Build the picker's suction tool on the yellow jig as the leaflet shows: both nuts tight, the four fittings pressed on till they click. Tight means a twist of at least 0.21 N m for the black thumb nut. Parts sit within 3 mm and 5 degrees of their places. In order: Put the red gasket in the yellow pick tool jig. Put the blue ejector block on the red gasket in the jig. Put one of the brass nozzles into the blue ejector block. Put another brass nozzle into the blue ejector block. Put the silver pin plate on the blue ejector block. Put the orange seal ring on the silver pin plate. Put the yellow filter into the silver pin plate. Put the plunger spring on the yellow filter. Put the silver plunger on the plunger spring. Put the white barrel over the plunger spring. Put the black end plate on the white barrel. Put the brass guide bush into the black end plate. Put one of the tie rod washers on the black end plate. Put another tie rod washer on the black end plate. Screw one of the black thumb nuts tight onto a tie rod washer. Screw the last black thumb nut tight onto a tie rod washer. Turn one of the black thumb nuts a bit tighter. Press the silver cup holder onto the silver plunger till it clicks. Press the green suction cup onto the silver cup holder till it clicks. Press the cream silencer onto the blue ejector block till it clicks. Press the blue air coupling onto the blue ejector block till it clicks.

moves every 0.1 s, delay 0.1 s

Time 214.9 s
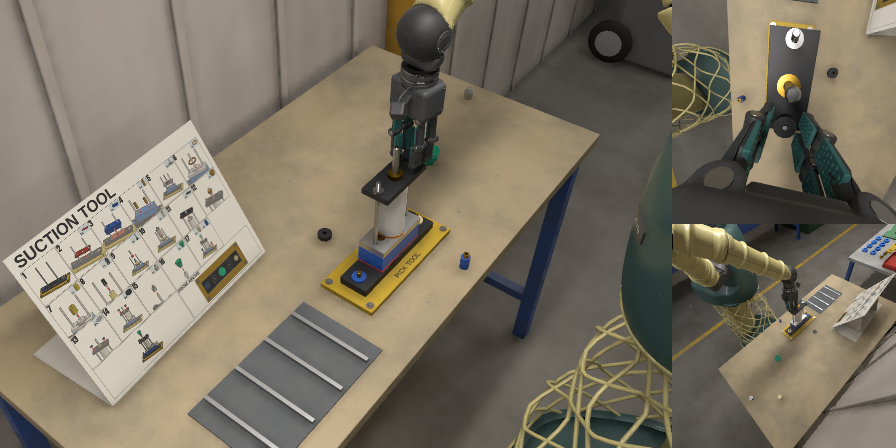C544 R533704509500600500419500559034e600571575

R500500500500445499500e500528528
R500501499500446500500
R501500499500447500500e500524522
R501499499500447500500
R500500499499447500500
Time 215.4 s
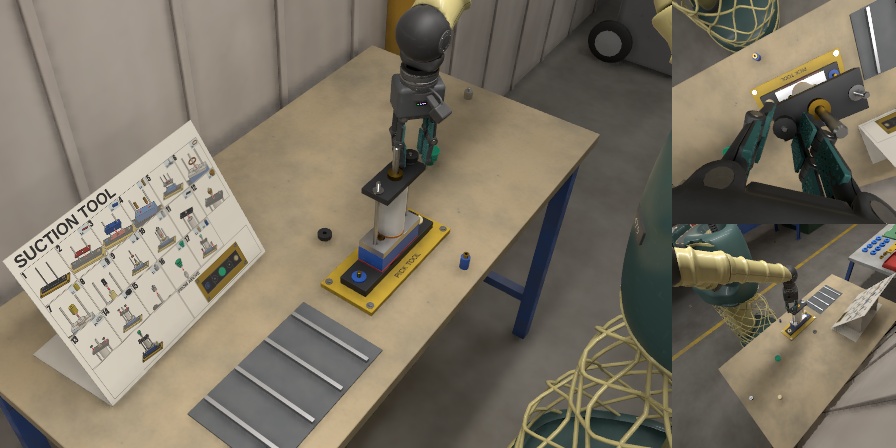C544 R533703509500600500408500461034e600585588

R500500499499448500500e500521515
R500500500500447500500
R500500500500453500500e499517512
R500500499500472500500
hold
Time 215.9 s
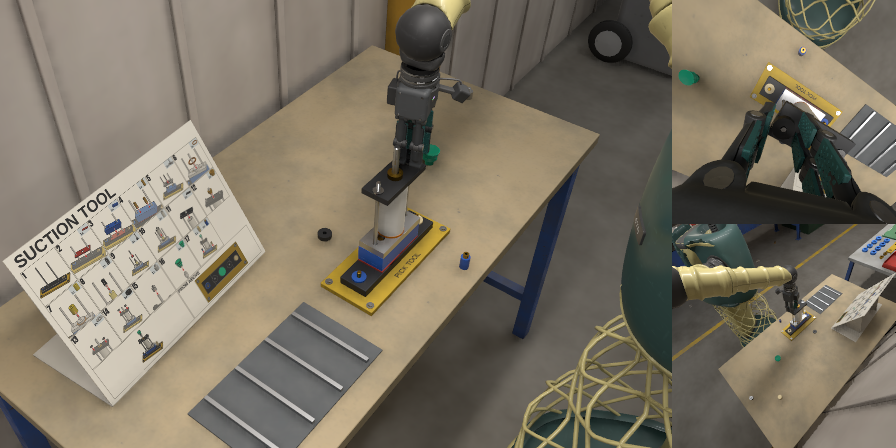C544 R533703510500600500475500403034e600593594

R500500499500499500500
hold
R500499500500500500490
hold
R500500499
